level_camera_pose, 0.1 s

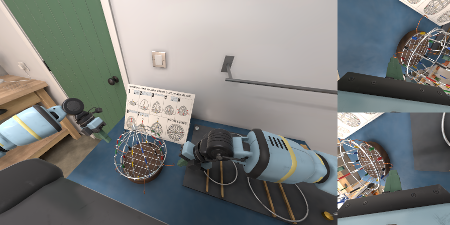R 50 466 224, -48 86 15, 82 50 -26, 0. L -303 465 343, 48 86 -15, 82 -50 -27, 0. Base. Head 18 40. Camera 581, 0 64 77, 100 0 0
R513617306452586515582550474000 L424616336548586485582450473000 B500500500 E500500

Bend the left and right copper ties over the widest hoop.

R513617306452586514582550474000
